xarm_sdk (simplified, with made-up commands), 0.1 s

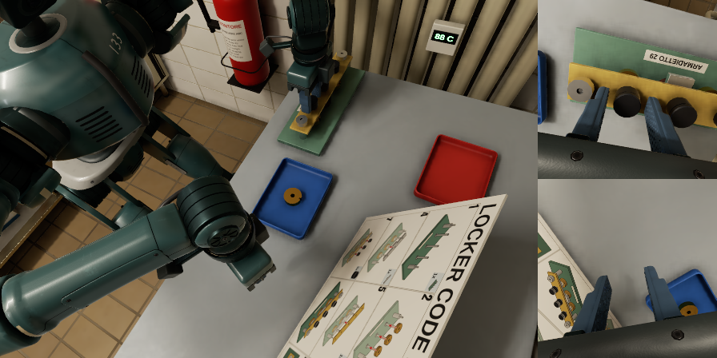R 487 -165 127, 0 0 -100, -91 41 0, 38. L 427 222 87, -1 0 -100, 4 100 0, 40. Base. Camera 650 -254 655, -33 39 -86, 89 44 -14
right.set_servo_cartesian([486.8, -165.3, 127.0, -180.0, 0.3, -114.4])
right.set_gripper_position(290)
left.set_servo_cartesian([427.0, 222.3, 87.4, -179.9, -0.8, 177.5])
left.set_gripper_position(312)
base.move(0.0, 0.0, 0.0)

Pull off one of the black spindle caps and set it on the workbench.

right.set_servo_cartesian([486.8, -165.3, 127.0, -179.9, 0.3, -114.3])
left.set_servo_cartesian([426.7, 222.2, 84.5, -179.8, -0.8, 177.6])
base.move(0.0, 0.1, 0.0)
